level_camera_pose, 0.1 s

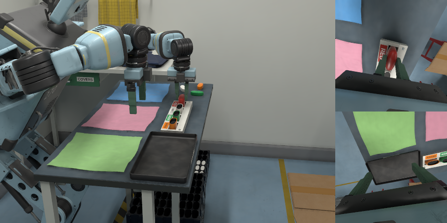R -99 454 1186, 0 100 0, 18 0 98, 110. L 50 584 1590, 0 100 0, 99 0 -17, 25. Base. Camera 642, -1 38 93, 100 2 0
R475613547500600500518500598110 L512646648500600500599500483025 B500500500

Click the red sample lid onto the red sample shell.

L512646648500600500599500483019
